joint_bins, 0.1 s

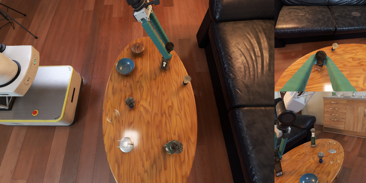R joints -11 38 100 -47 18 -113, 1108 105 632, 51 -13 -85, -25 -97 0, 29. Torso joints 180. Camera 964 -447 1314, -5 39 -92, 100 1 -5

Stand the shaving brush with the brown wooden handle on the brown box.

129 129 129 123 125 131 27 128
